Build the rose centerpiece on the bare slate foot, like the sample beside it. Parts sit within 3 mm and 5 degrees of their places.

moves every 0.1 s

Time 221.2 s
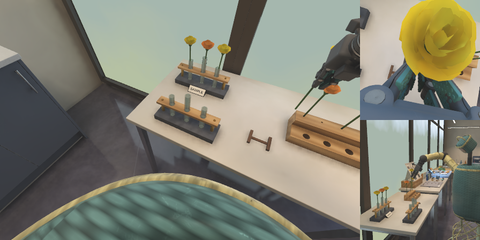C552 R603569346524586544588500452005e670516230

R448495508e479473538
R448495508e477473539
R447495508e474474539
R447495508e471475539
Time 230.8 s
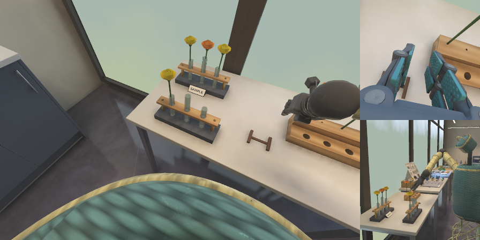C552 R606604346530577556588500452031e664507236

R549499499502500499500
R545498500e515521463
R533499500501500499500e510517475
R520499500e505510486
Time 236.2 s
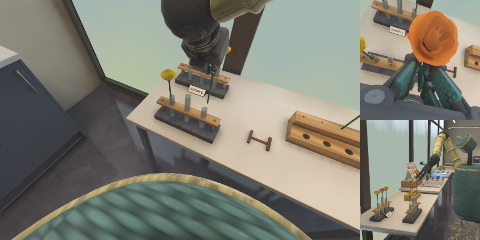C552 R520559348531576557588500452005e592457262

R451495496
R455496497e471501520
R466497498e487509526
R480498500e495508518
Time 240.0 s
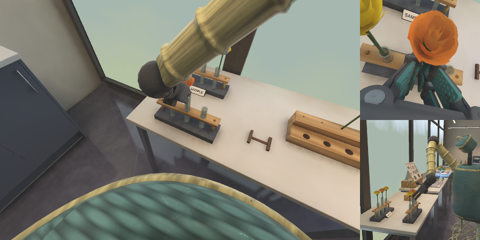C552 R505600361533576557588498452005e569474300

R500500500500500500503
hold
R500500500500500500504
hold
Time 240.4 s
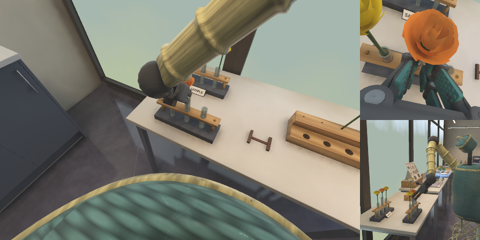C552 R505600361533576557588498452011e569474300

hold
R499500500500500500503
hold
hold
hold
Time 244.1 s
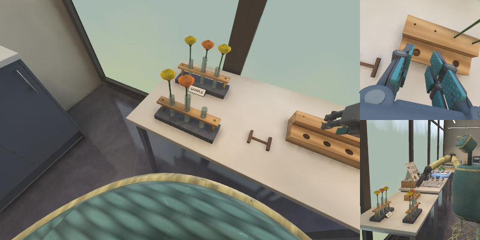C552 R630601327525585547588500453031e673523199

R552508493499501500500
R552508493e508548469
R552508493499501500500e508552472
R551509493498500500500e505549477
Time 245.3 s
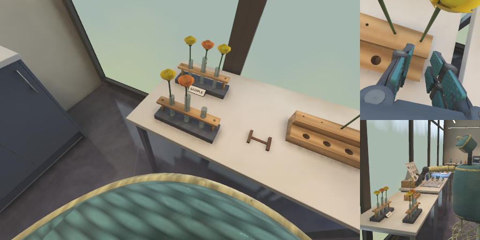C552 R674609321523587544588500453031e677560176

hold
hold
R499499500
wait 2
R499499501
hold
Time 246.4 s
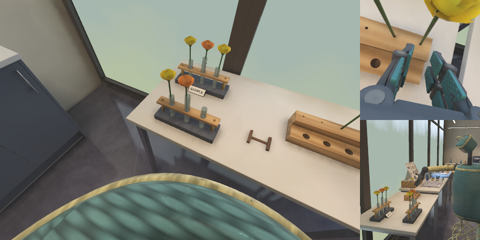C552 R676609323524587544588500452031e677556179

R510499522
R509499519
R507499514
R504499507
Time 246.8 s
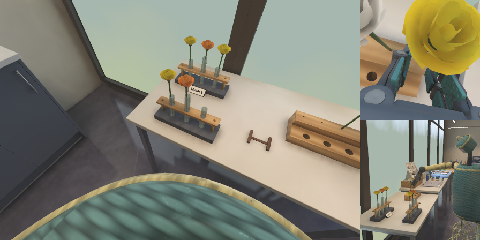C552 R680609331524587544588500452031e678546187

hold
hold
R499499500500500500476
hold
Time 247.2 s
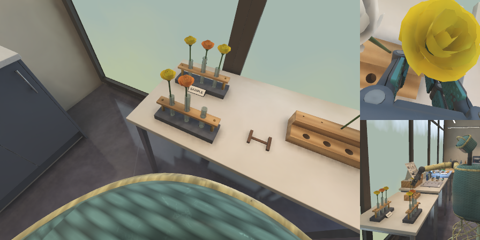C552 R680609332524587544588500452031e678545188

hold
hold
hold
hold
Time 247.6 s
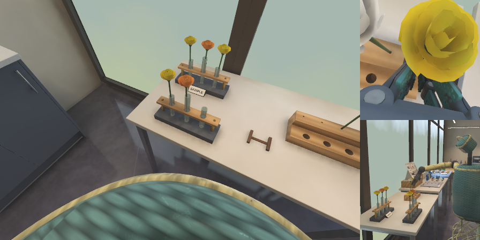C552 R680609332524587544588500452006e678545188

R499492500
R499483500
R499469500
R499458500
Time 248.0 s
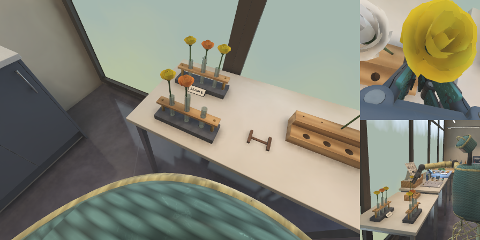C552 R680599332524587544588500452006e677544187

R499450500
R499448499
R497452497e498493499
R494460494e501504498
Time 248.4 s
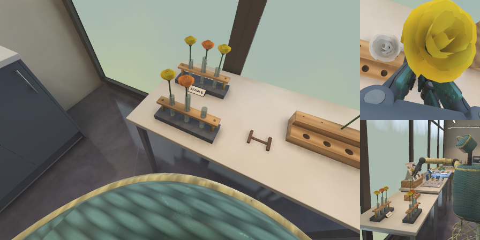C552 R679578331524587544588500453005e676539186

R489477488e501510493
R480491483e501516490
R465496487e502514495
R453499495
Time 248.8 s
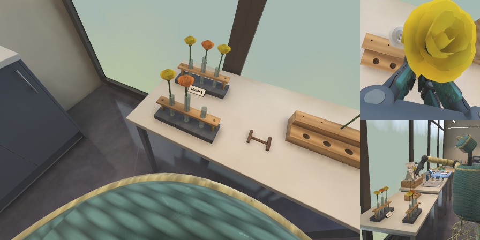C552 R668573325524586545588501452005e676545184

R447500503
R445499507
R444498509
R446499509500500500500
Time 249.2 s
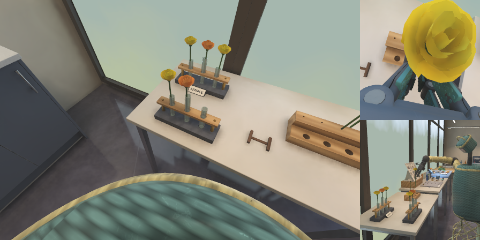C552 R644573328524586544588500452005e676535190

R447500508
R446499508
R445499508
R445499509
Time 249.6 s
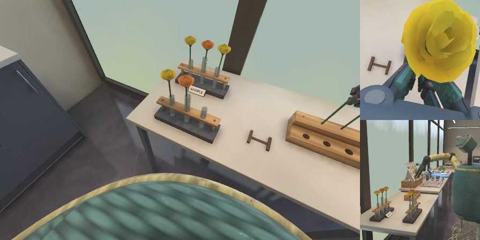C552 R621572331525586544588499452005e672519203

R446499509e486466536
R446499508
R446499508
R446499509
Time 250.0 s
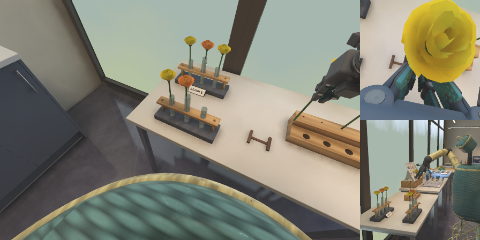C552 R597572335525586544588499452005e663502220

R446499509
R447499509
R447499509e470472542
R446499509
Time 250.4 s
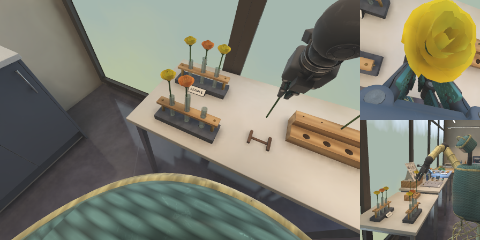C552 R574571338525586544588499452005e650488238

R446499509
R446499508
R446498508
R446499509
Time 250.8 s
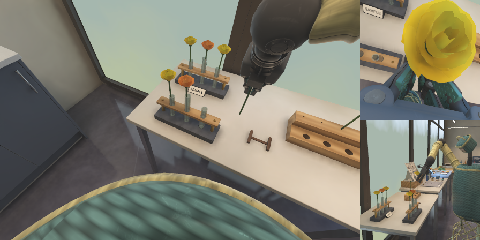C552 R550571342525586544588499452005e632476255

R446499509
R447499508
R450499508
R455499507
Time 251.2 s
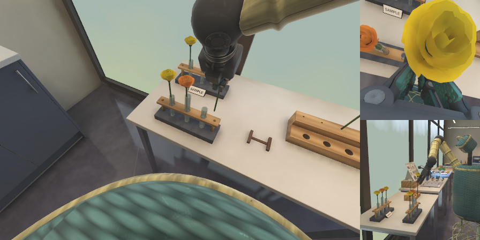C552 R528570345525586544588499452005e612469270

R466499506
R479499504
R491499501
hold
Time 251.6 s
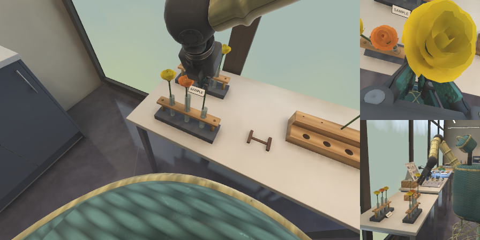C552 R520570346524586544588500452005e603467275

R500500500
hold
hold
hold
R501500500
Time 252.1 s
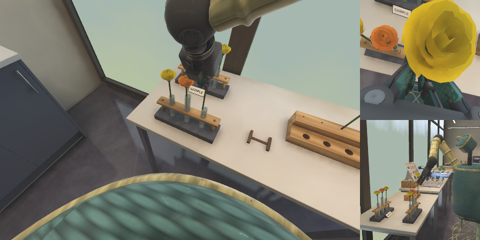C552 R520570347524586544588500452005e603467275

hold
hold
hold
R504501506500500501500
R509503511
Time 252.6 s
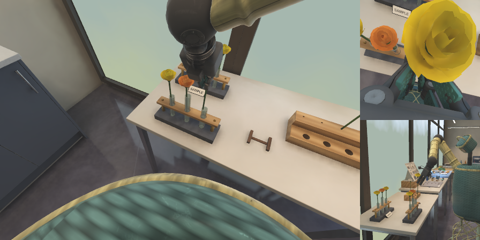C552 R521570348524586544588500452005e604468275

R510508512501500502500
R508512510
R504515505
R501516502
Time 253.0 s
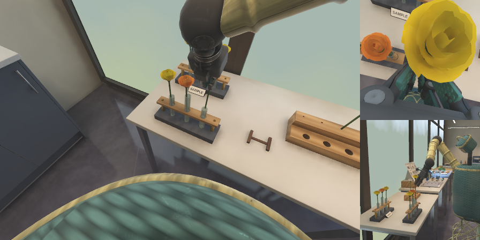C552 R524575352522587545588502452005e607471278

R499522500
R499529499
R500536500
R500538500
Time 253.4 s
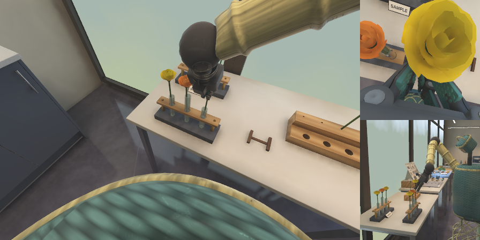C552 R524588352522586545588502452005e604474285

R500535499
R499530499
R499522500e498511515
R500515500
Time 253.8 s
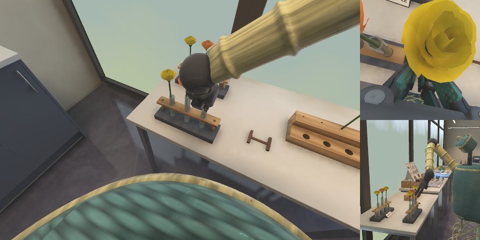C552 R524601352522586545588502452005e601479293

R501512499
R500510499
R499506500
hold
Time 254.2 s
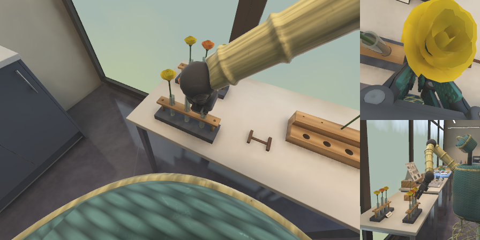C552 R524605352522586545588502452006e600481295

hold
R500500500
R500499500
R499498500
R499499499
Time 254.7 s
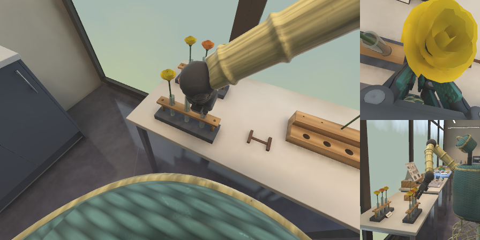C552 R524605352522586545588502452005e600481295

R499501499
hold
R500501500
hold
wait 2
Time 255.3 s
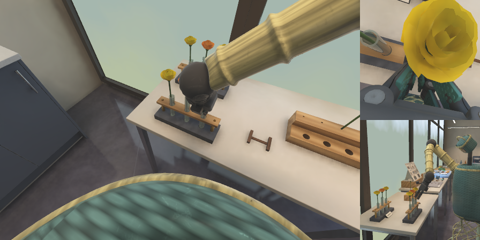C552 R524605351522586545588502452005e600481295

R500501500500500500503
hold
R500500500499500500503
hold
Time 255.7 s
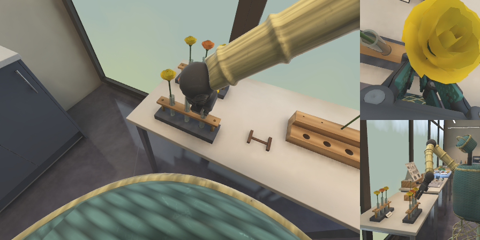C552 R524605351522587545588502452011e600481295

R499500500500500500503
hold
hold
hold
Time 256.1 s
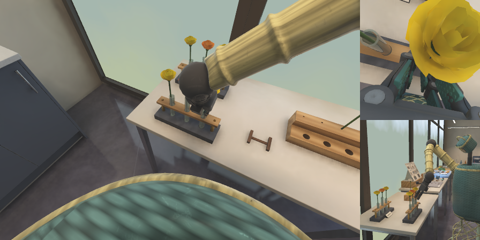C552 R524605351522587545588502452014e600481296

R497500494500500500517
R493500487
R487499478
R480498472499500500540
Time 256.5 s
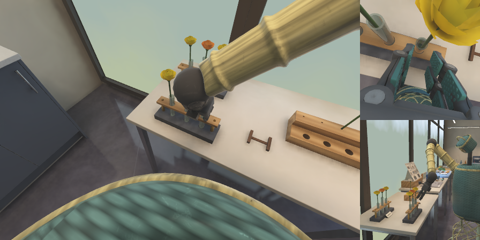C552 R519605344522587545588502452035e597479295

R470494474498500501540
R462490482496500501540
R459487491494500501533
R462487498494500502500
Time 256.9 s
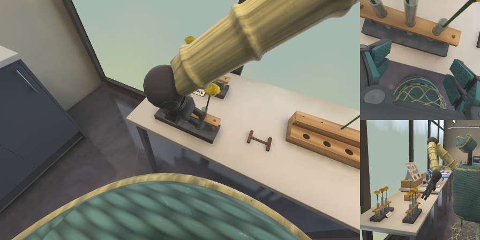C552 R503600337521590539588500452101e586476297

R471490500496500502500
R482493501497500501500
R491496501
hold
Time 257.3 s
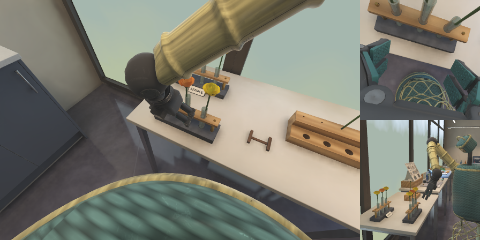C552 R496598338520591536588500452100e582477299

hold
hold
hold
hold
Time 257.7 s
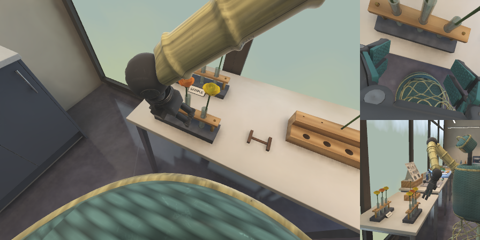C552 R496598338520591536588500452100e582477299

hold
hold
hold
hold
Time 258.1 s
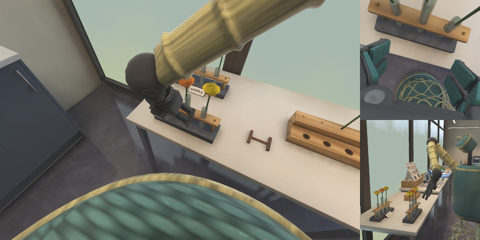C552 R496598338520591536588500452100e582477299

done
